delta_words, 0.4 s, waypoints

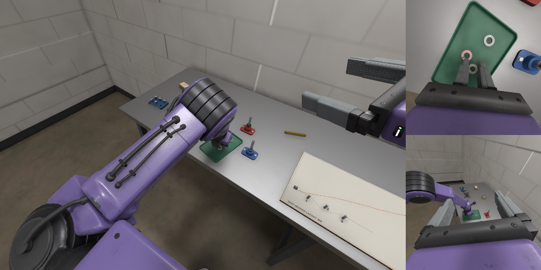R 212 159 259, -46 22 86, 80 -30 51, 94. L 84 655 537, 15 95 28, 89 0 -46, 23. Camera 1497, 0 74 68, 100 0 0

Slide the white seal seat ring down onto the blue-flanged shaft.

L right 4 up 20 near 1 cw 2 close 11
